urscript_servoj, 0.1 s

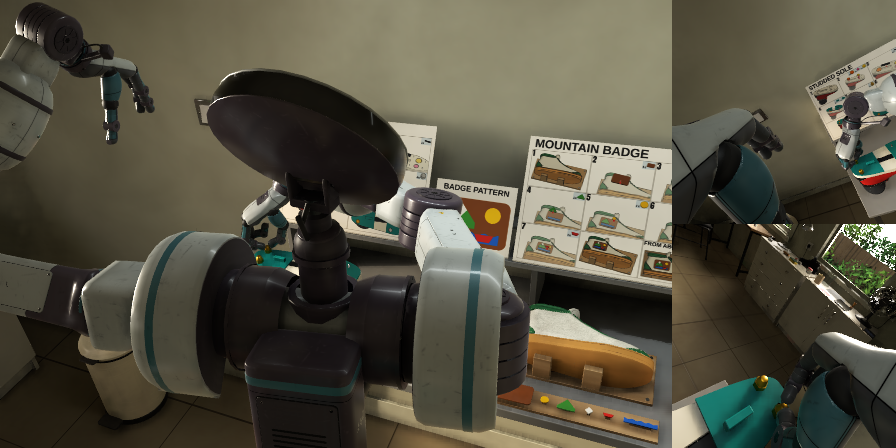R joints 83 -11 -82 48 101 -65 -57, 664 374 217, 0 0 -100, -31 95 0, 0, tips 24 43 134, 27 70 136, 9 54 88. L joints -3 90 57 114 93 -96 24, 454 521 681, 0 0 -100, -100 0 0, 119, tips 21 14 152, 30 -130 154, 6 -130 154. Torso joints 558. Base. Camera -634 -244 1216, 79 26 -56, 24 -97 -10
servoj([1.4542, -0.1930, -1.4273, 0.8344, 1.7694, -1.1407, -1.0013]) # right
rq_move(255) # right
set_thumb([0.024, 0.043, 0.134]) # right
set_index([0.027, 0.070, 0.136]) # right
set_middle([0.009, 0.054, 0.088]) # right
servoj([-0.0581, 1.5649, 0.9877, 1.9960, 1.6194, -1.6830, 0.4237]) # left
rq_move(0) # left
set_thumb([0.021, 0.014, 0.152]) # left
set_index([0.030, -0.130, 0.154]) # left
set_middle([0.006, -0.130, 0.154]) # left
set_torso([0.558])
set_base([0.000, 0.000, 0.0000])

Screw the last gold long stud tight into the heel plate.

servoj([1.4536, -0.1897, -1.4284, 0.8417, 1.7679, -1.1390, -0.9975]) # right
rq_move(251) # right
set_thumb([0.025, 0.040, 0.133]) # right
set_index([0.026, 0.073, 0.135]) # right
servoj([-0.0572, 1.5648, 0.9885, 1.9970, 1.6197, -1.6840, 0.4244]) # left
set_base([0.000, 0.000, -0.0003])
